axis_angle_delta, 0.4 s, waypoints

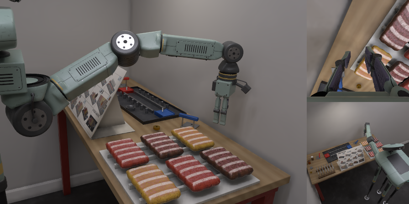R 876 -99 115, 0 0 -100, -84 -54 0, 38. Base. Camera 208 -838 505, 43 84 -34, 90 -44 5

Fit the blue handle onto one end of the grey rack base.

position: -1.7 15.1 -2.8; rotation: 0.08 -0.10 0.99 1.5
base: 0.0 0.0 0.0
